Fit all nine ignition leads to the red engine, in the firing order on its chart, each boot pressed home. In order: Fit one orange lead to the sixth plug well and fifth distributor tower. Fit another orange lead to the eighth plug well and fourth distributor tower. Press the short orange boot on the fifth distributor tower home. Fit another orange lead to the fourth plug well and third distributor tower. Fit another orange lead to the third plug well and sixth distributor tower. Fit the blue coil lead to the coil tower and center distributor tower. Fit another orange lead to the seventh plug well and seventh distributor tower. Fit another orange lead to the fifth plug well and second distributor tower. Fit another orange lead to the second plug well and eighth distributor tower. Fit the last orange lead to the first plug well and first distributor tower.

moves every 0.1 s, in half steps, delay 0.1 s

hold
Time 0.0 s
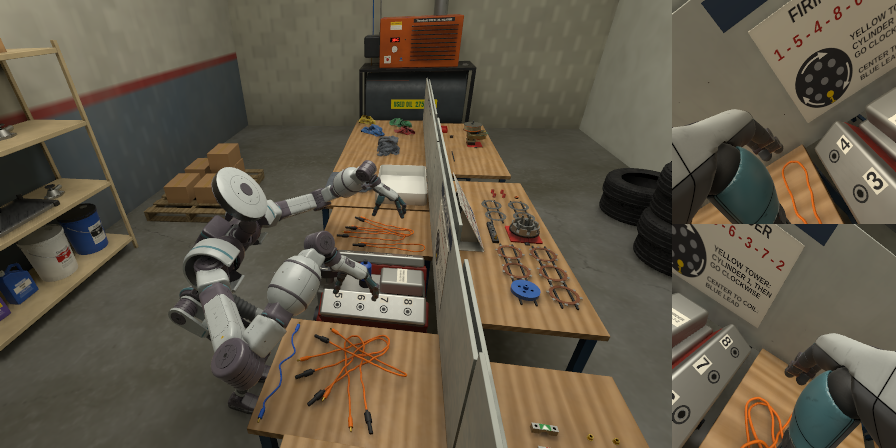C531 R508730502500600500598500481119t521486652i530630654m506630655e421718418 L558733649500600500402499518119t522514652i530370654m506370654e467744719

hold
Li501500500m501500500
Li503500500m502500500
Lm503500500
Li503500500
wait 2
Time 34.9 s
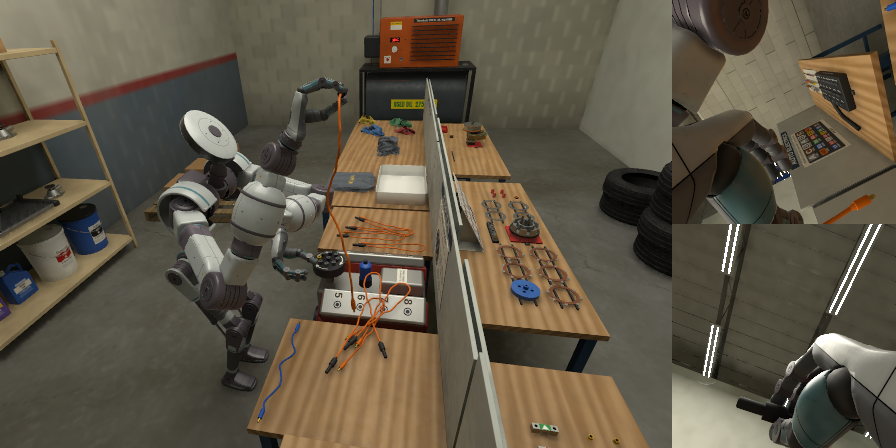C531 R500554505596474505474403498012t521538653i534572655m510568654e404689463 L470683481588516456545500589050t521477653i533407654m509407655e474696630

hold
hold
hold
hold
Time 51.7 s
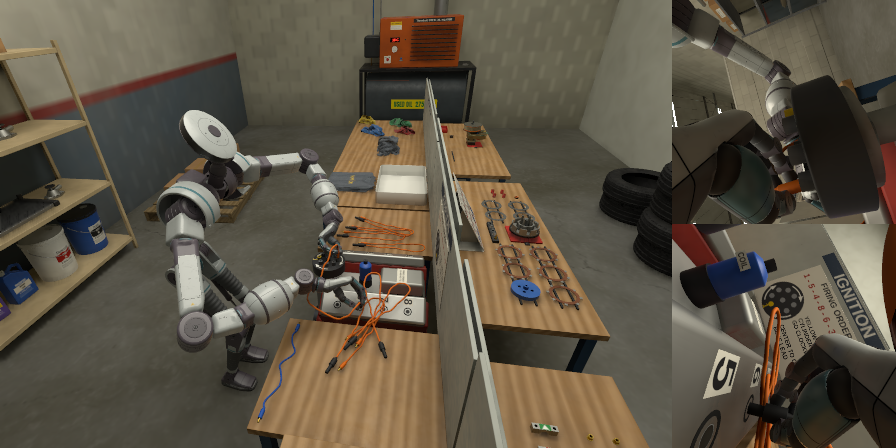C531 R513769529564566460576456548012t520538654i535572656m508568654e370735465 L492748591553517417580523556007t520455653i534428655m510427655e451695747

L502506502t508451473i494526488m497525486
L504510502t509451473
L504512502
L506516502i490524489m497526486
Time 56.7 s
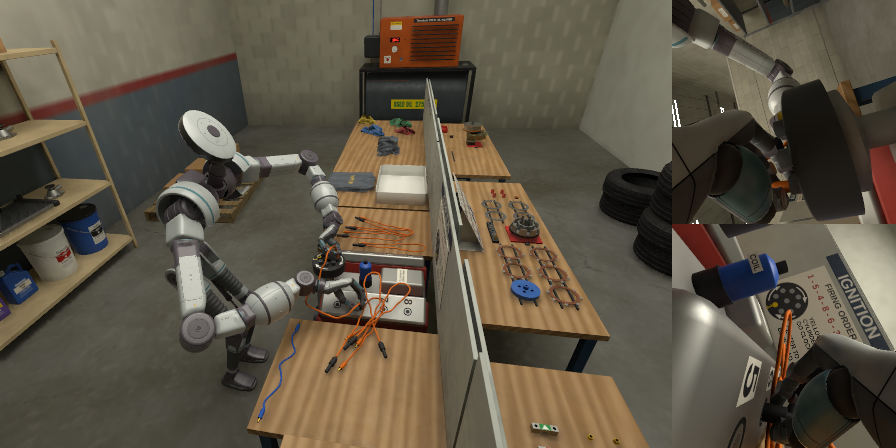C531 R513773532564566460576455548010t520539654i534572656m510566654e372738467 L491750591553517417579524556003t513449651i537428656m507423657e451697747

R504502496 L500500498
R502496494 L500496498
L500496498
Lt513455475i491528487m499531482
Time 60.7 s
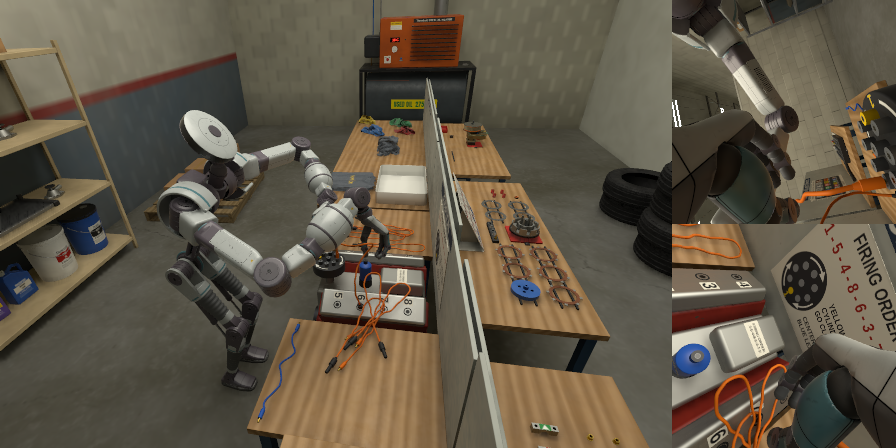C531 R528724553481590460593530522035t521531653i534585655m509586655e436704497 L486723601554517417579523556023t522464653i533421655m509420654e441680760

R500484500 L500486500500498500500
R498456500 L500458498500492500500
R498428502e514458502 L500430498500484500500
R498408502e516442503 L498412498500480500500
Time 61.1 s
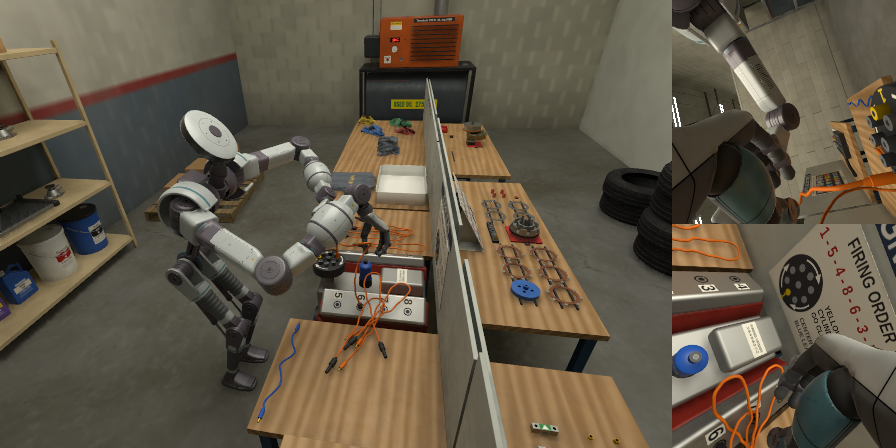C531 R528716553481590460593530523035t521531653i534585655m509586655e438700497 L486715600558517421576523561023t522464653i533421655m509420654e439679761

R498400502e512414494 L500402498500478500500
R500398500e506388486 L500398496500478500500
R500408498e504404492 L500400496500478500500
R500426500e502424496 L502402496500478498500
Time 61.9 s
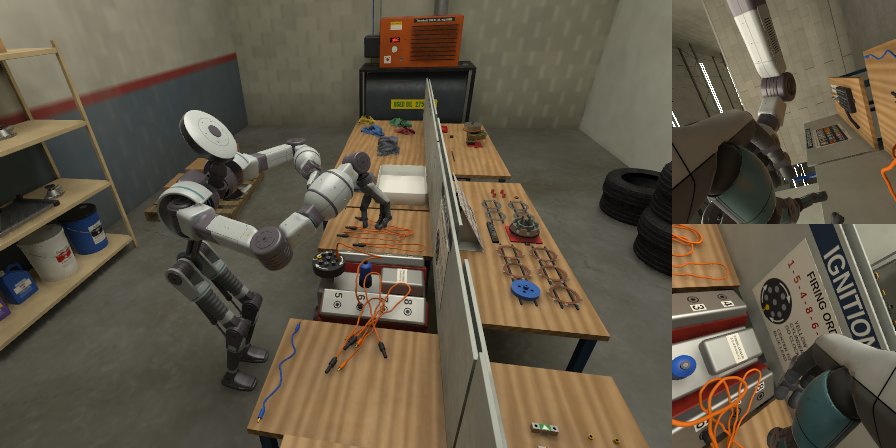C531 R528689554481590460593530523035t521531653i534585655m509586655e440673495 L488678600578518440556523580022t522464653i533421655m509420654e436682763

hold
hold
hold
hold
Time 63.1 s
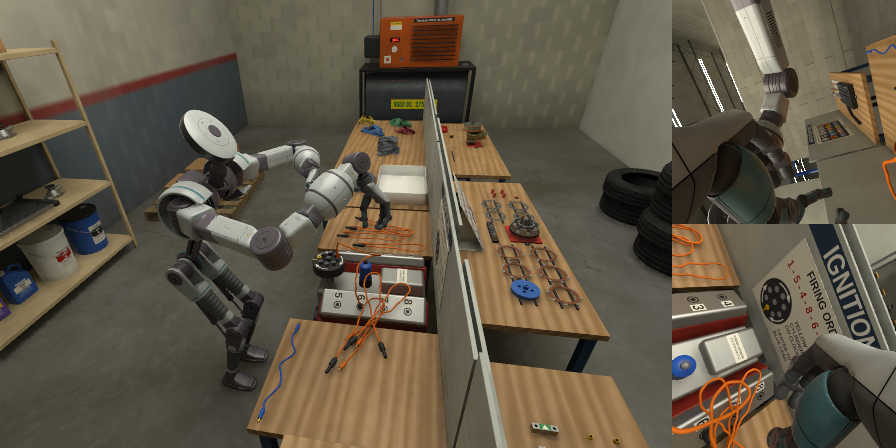C531 R528689554481590460593530522035t521531653i534585655m509586655e440673495 L487678600579517441555523580022t522464653i533421655m509420654e437683763

hold
B501497500
B502492500
B504486500
B506480501
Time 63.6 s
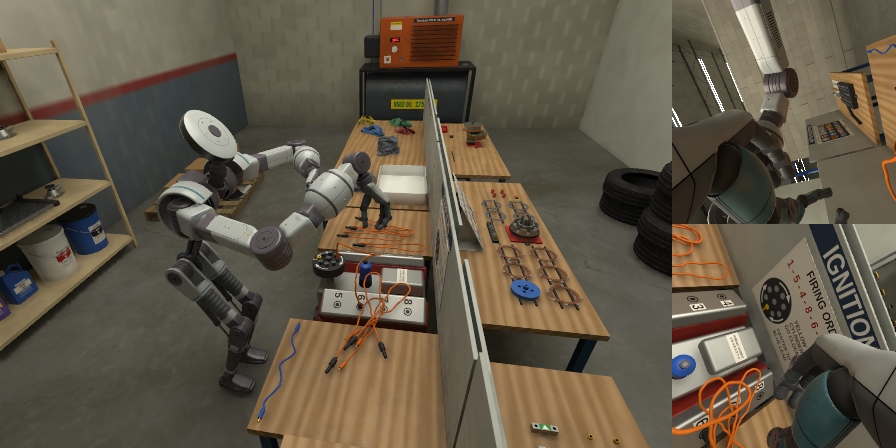C531 R528689552481589460593530522035t521531653i534585655m509586655e440673492 L488678598579517441555523580022t522464653i533421655m509420654e437683760

B507474501
B508470501
B508467501
B509465501
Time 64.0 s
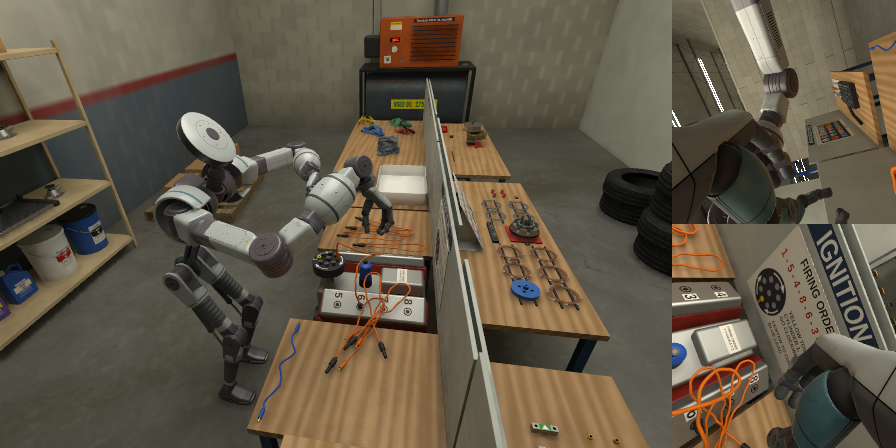C531 R529689540481590460593530523035t521531653i534585655m509586655e441673480 L489678586579517441555523580022t522464653i533421655m509420654e437683748

B509464501
B509464501
B509466501
B509469501
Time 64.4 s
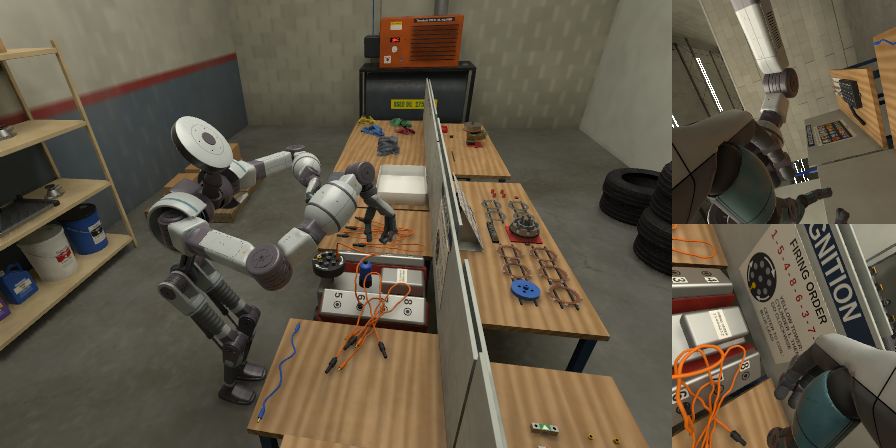C531 R530689525481590460593530523035t521531653i534585655m509586655e442673465 L489678571579518441555523580022t522464653i533421655m509420654e438683732

B507472501
B506477501
B504483501
B503489500
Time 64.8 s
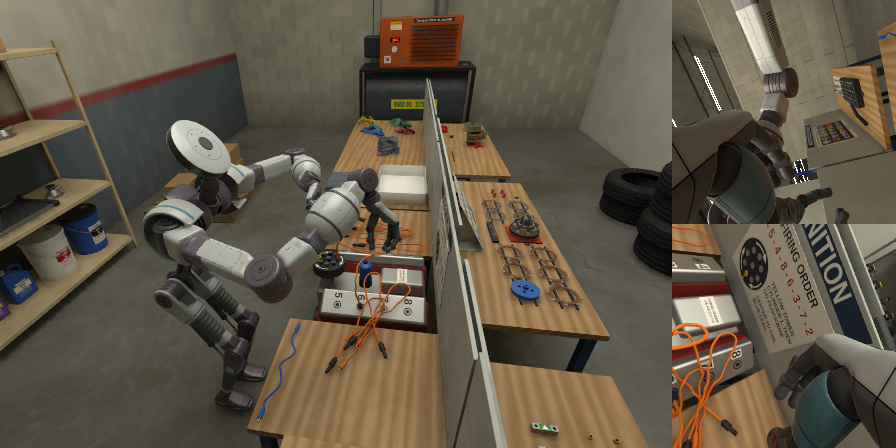C531 R531689514481590460593530523035t521531653i534585655m509586655e443673455 L490678560579518441555523581022t522464653i533421655m509420654e438683722

hold
hold
hold
hold
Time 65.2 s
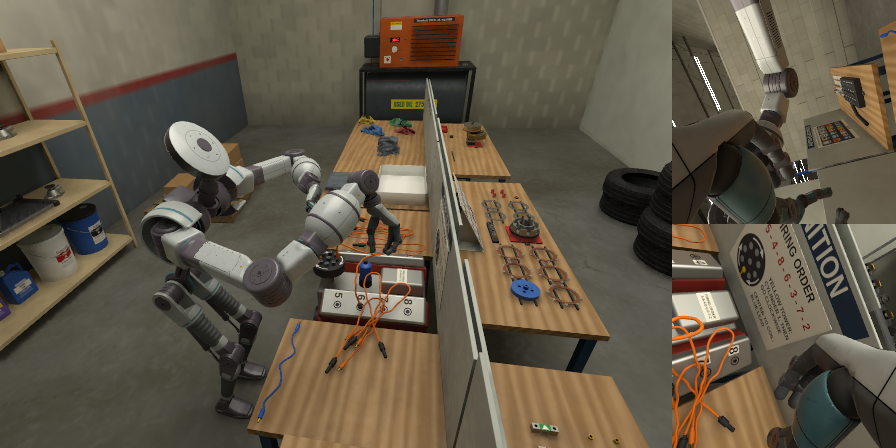C531 R531689512481590460593530523035t521531653i534585655m509586655e443673453 L490678558579518441555523581022t522464653i533421655m509420654e438683721

hold
hold
hold
hold
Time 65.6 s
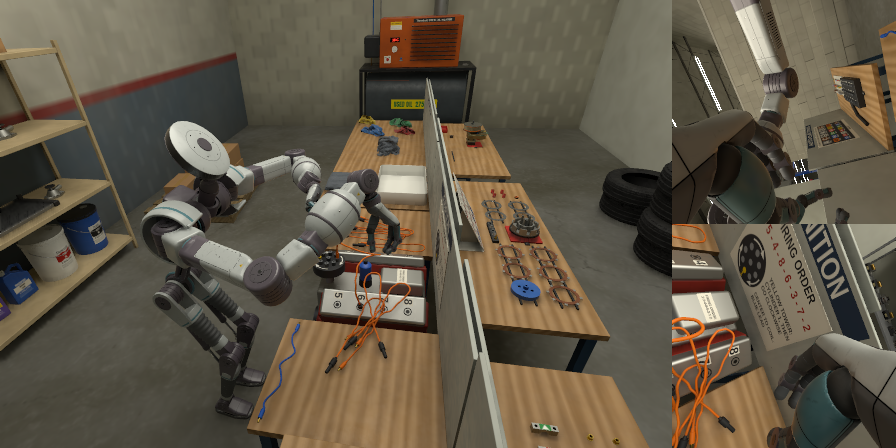C531 R531689512481590460593530523035t521531653i534585655m509586655e443673454 L490678558579517441555523580022t522464653i533421655m509420654e438683721

hold
R496504488 L500488496502504498500t500501500i500498500m500499500
R495510472 L500474488504508496500t500505500i500494500m500495500e510456494
R493512464 L501466484504510496500t500508500i500491500m500492500
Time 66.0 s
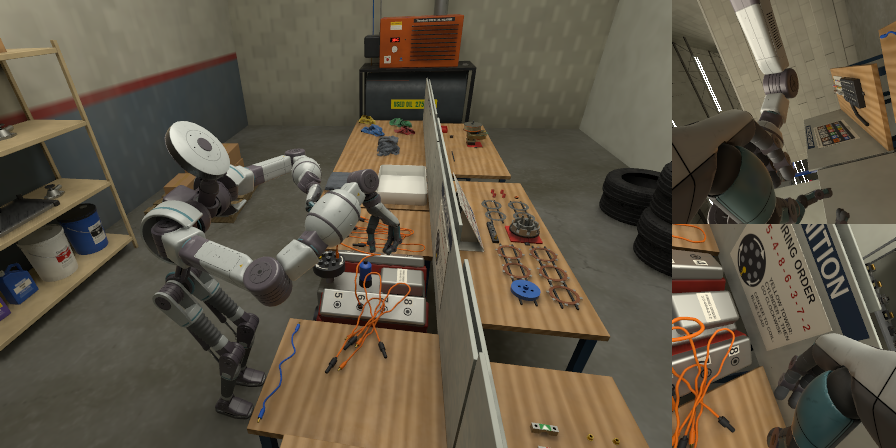C531 R531690511481590460593530523035t521531653i534585655m509586655e442674452 L491676558578517440556522580024t522464653i533420655m509420654e439678720

R493512466 L501470482504510496500t500511500i500489500m500489500
R493512466 L503474482504508496500t500510500i500491500m500491500
R493510468500500498500 L503482478504508496500
R491508466500500496500 L503490470504510496500t500503500
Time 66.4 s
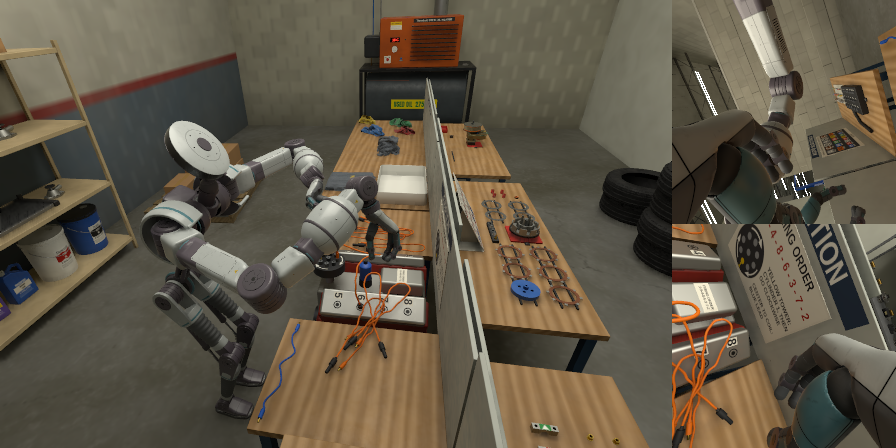C531 R530692504481590460593530523035t521531653i534585655m509586655e438676447 L490670554574516435562518576047t522476653i533408655m509408654e441664718

R491508464500500496500 L503492466504510494500
R489508462500500496500 L501492464504510494500
R489510464500500496500 L503494466504510496500
R487504468500498490500 L503506464506514494500
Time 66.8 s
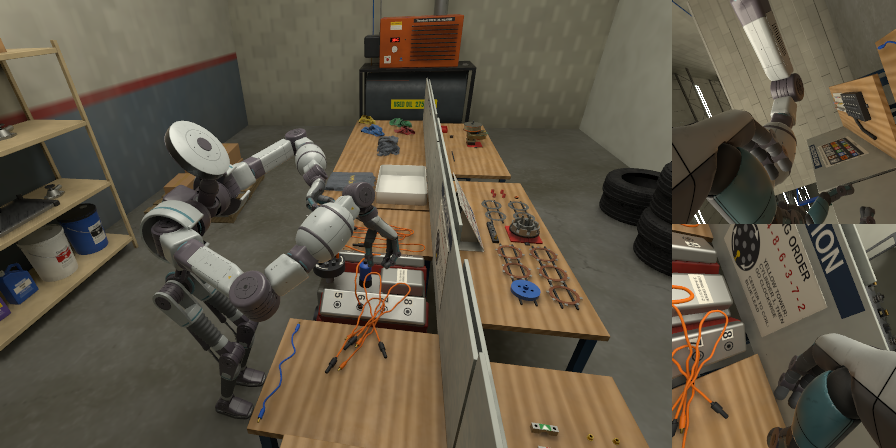C531 R528694496484590460593527523035t521531653i534585655m509586655e433678441 L491668546570515430569514572050t521477653i533407655m509407654e445648711

R479492469501498478500 L506536454510520490500
R469478473501496466500e434512440 L506562450512524486500e535422425
R467474481503496462500e432512440 L505572460510524488500e536452435
R468476491503494462500 L503558476508518492500e527484459
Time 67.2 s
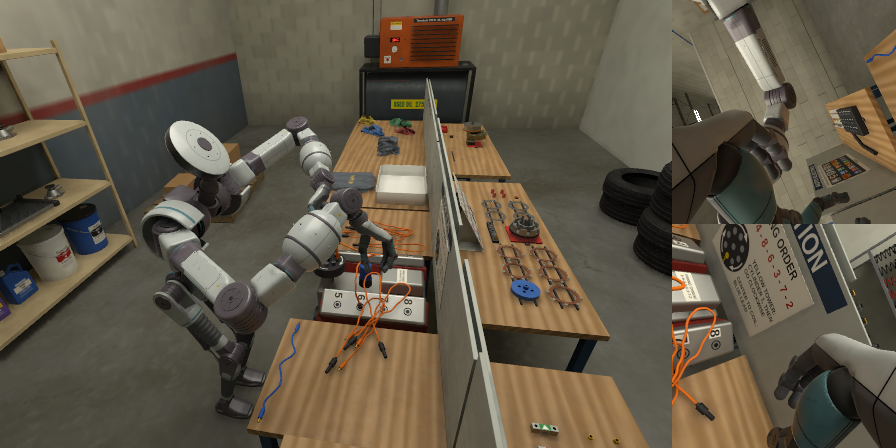C531 R524691490502592460596509526035t521531653i534585655m509586655e421681429 L492677537560515421579503561050t521477653i533407655m509407654e452634698

R470484499501492462500 L502530494e515500478
R468494501499490462500 L500508502e504500492
R464506499499488462500
R462516493499486464500
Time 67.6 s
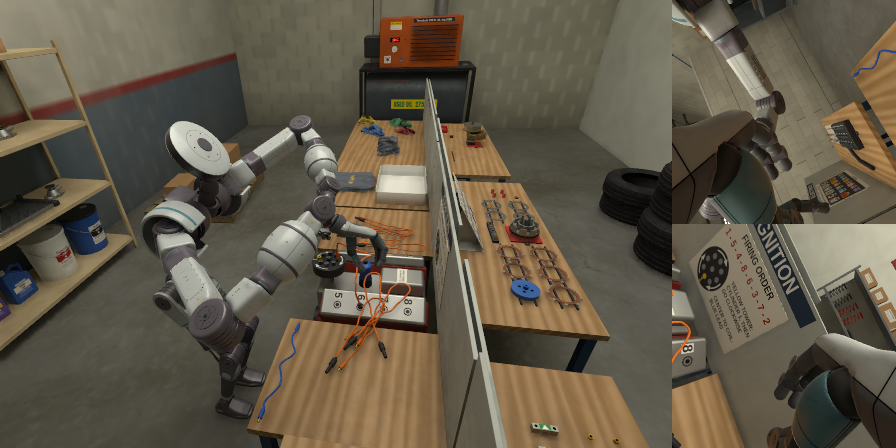C531 R518688490530588462593482531035t521531653i534585655m509586655e406686419 L492683535555516418583500556050t521477653i533407655m509407654e453634696

R462526491497484466500
R462530491497480466500
R462530495497478468500
R462530495495476470500
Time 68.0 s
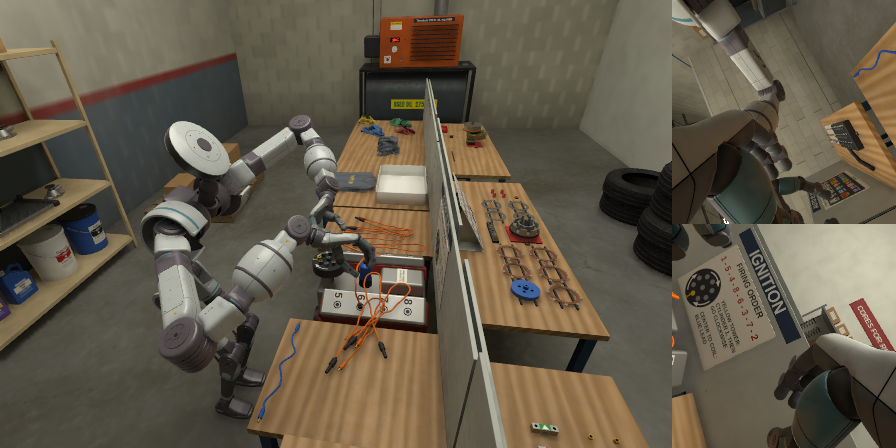C531 R511693488555576466581460543035t521531653i534585655m509586655e385693411 L492683535556516418583500556050t521477653i533407655m509407654e453634696

R464530493493472472500
R464530491493470474500
R466530491493470476500
R470532491491470476500
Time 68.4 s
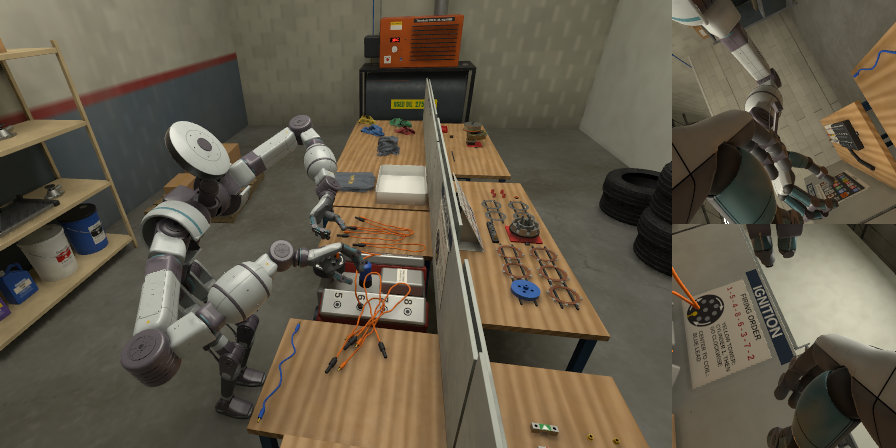C531 R504698488575561476561448560035t521531653i534585655m509586655e364694405 L492683535556516418583500556050t521477653i533407655m509407654e453634696

R476536491491468478500
R480538491491468482500
R486540492488466486500
R492542492486466488500
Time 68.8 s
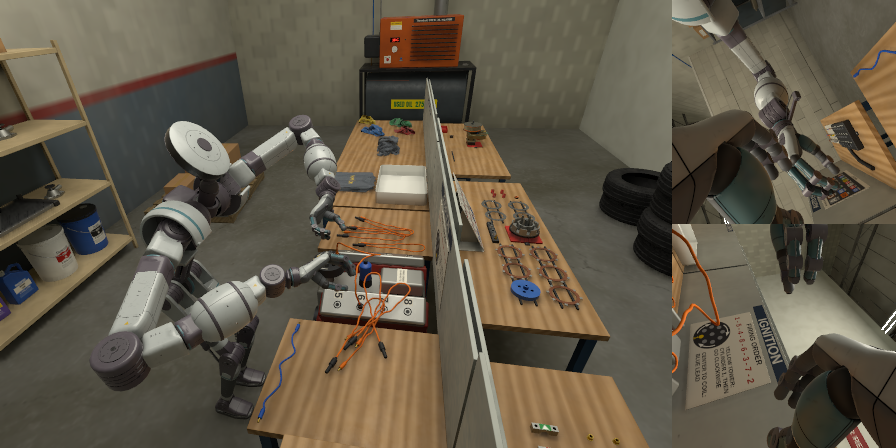C531 R499704488588548491537445575035t521531653i534585655m509586655e350693404 L492683535556516418583500556050t521477653i533407655m509407654e453634696

R496544490486464490500
R498542490484464491500
R500538492484464495500
R500538494484466497500e518482499
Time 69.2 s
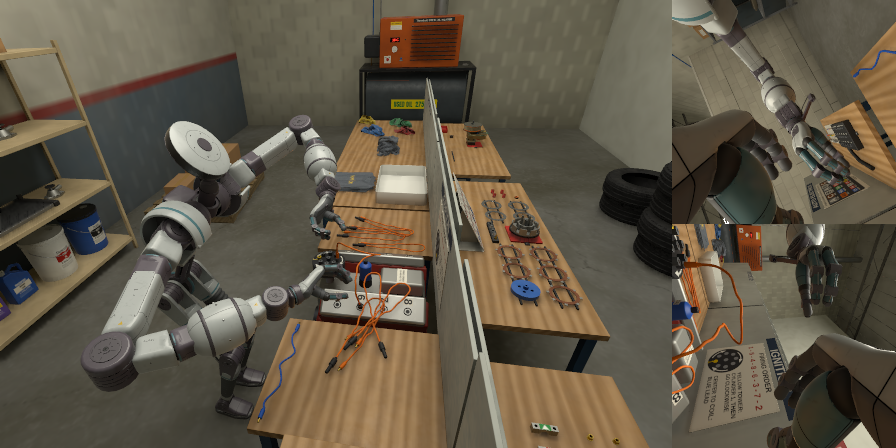C531 R498712487591540510512452587035t521531653i534585655m509586655e349691403 L492683535556516418583500556050t521477653i533407655m509407654e453634696

R500538494482466501500e520492499
R500538494482466503500e530498501
R500534492480466505500
R500532494480466505500
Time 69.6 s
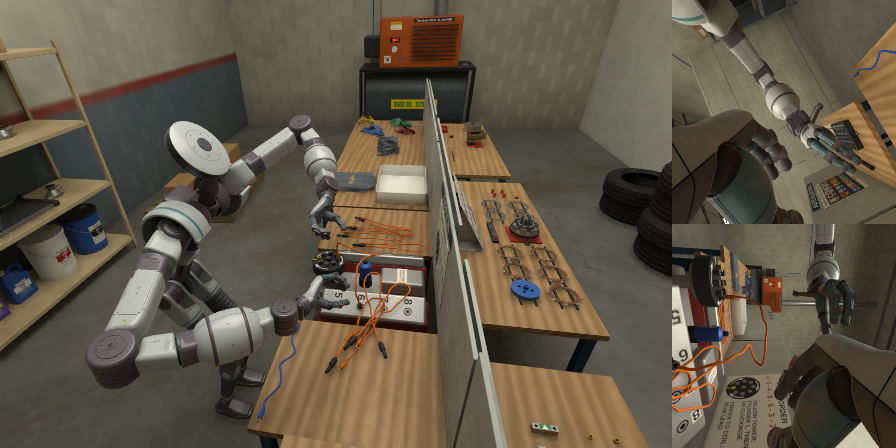C531 R497719487587542525491462592035t521531653i534585655m509586655e352690403 L492683535556516418583500556050t521477653i533407655m509407654e453634696

R502532496480466507500
R504532496480468511500
R504530496478470513500
R504528498478472513500
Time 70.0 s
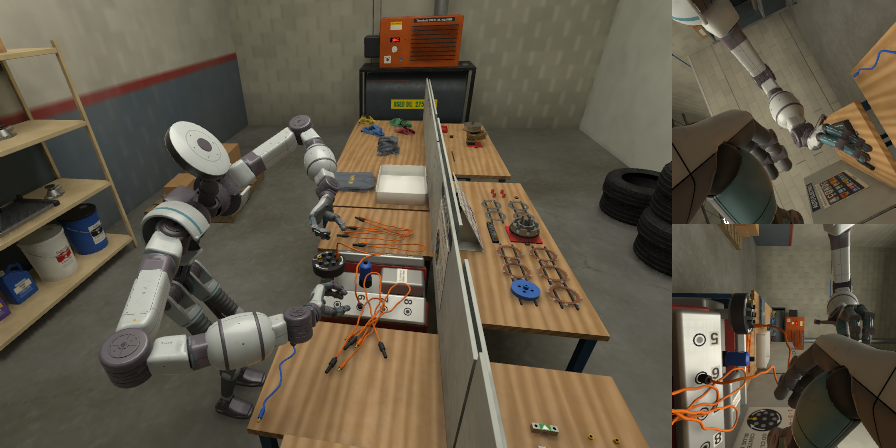C531 R496727486575552540467476592035t521531653i534585655m509586655e363690405 L492683535556516419583500556050t521477653i533407655m509407654e453634696

R504526500478472513500
R504528500475472515500
R504528500475472517500
R504526502475474517500
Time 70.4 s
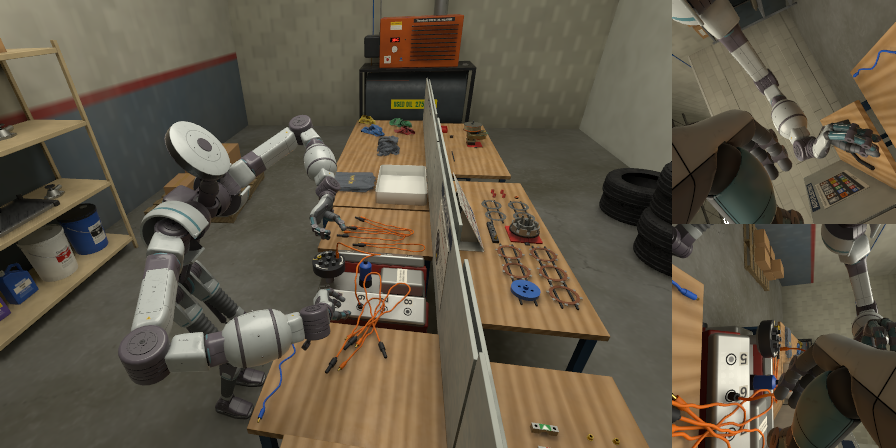C531 R495734486561566545450488586035t521531653i534585655m509586655e375690407 L492683535556516419583500556050t521477653i533407655m509407654e453634696

R504524504473476519500
R504524504473478519500
R506524506473478521500
R506526506473478521500e573484528
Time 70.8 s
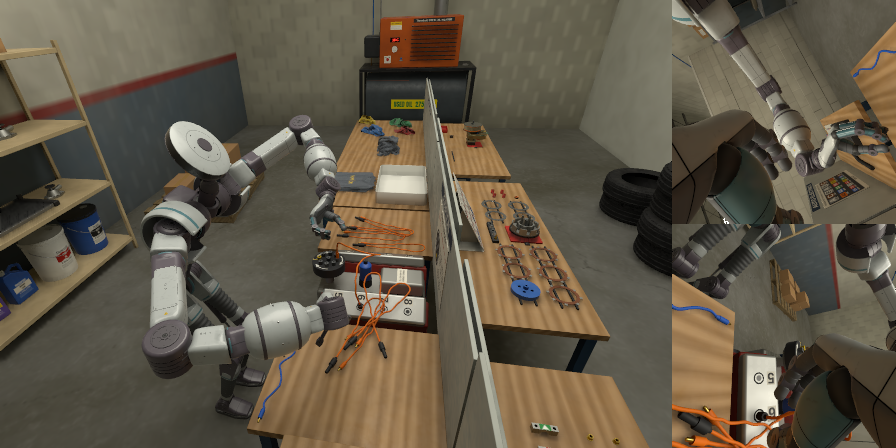C531 R495740486545579542438494578035t521531653i534585655m509586655e385689410 L492683535556516419583500556050t521477653i533407655m509407654e453634696

R506526506473478521500
R504526506473480521500
R502526506473482523500
R504524508471482523500
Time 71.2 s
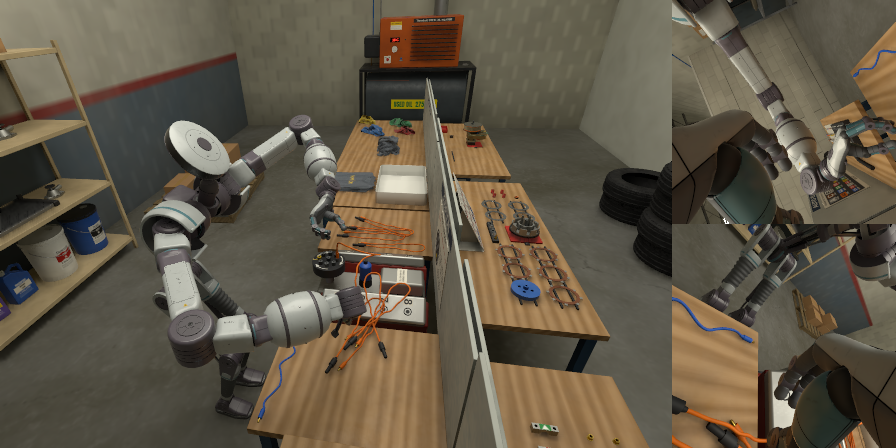C531 R494747486524592529426498567035t521531653i534585655m509586655e403687418 L492683535556516419583500556050t521477653i533407655m509407654e453634696

R506526508471484523500
R504528510471484523500
R504526510471484523500
R504534508471486523500
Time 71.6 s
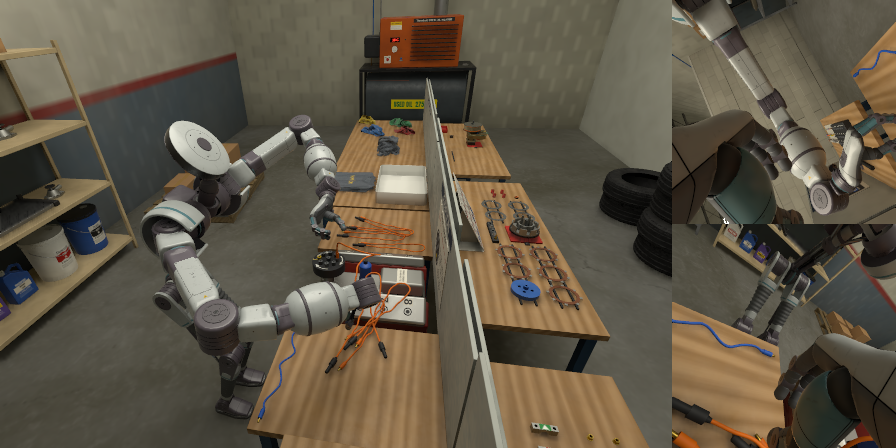C531 R494753486506599512418498557035t521531653i534585655m509586655e417685427 L492683535556516419583500556050t521477653i533407655m509407654e453633696

R502552508471486521500
R502568508477488517500
R502572506488494510500e535522533
R500562502496498504500
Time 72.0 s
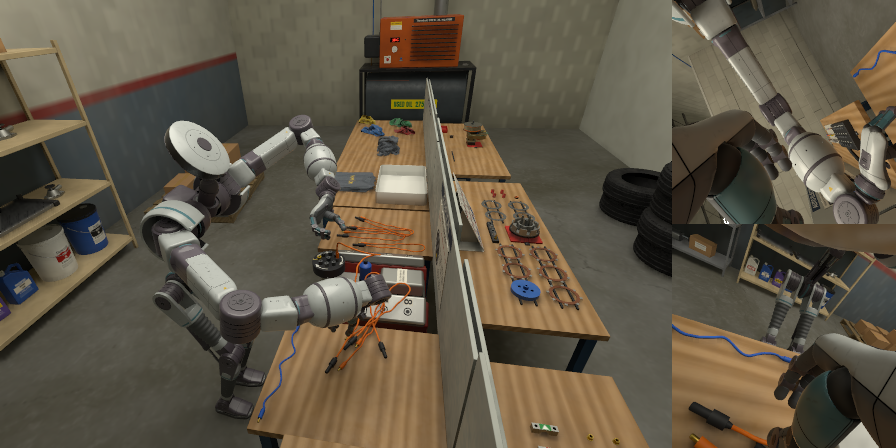C531 R494764486491599494414495550035t521531653i534585655m509586655e427689436 L492683535556516419583500557050t521477653i533407655m509407654e453634696

R500532500
R500508500
hold
hold
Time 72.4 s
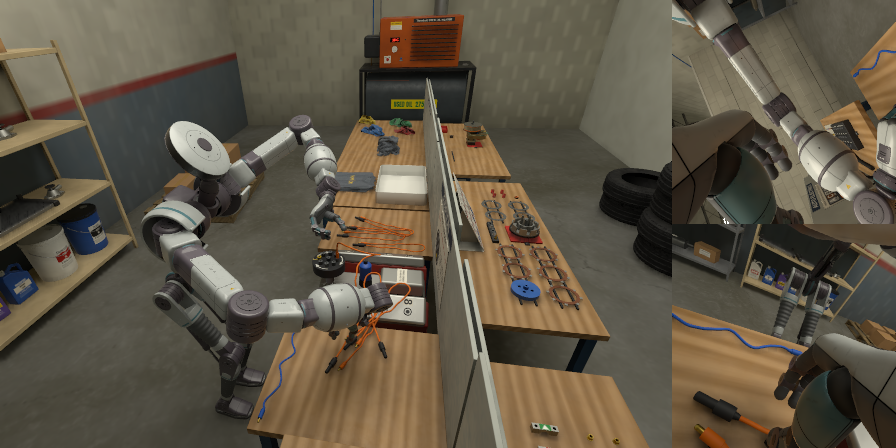C531 R494771486491599493413495550035t521531653i534585655m509586655e428690437 L492682535556516418583500556050t521477653i533407655m509407654e453633696

hold
R485518475i500499500m500499500
R472534451500502500500i500499500
R464544439500504500500t501509498i499496499m500495498
